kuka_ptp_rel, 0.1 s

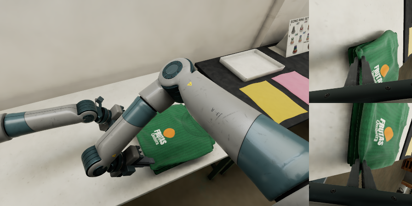R joints 83 -19 -125 103 -96 101 -77, 376 20 94, 27 -60 -75, 30 -69 66, 7. L joints 57 49 -86 112 63 -38 -92, 564 102 93, 26 -61 -75, 30 -69 66, 7. Torso joints 815. Base. Head 0 48. Camera 135 3 738, 67 0 -75, 0 -100 0

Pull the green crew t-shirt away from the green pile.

R: GRIP(4.3)
L: PTP_REL {A1 0.05, A2 0.04, A3 0.00, A4 -0.01, A5 0.13, A6 0.00, A7 -0.09}
L: GRIP(4.4)
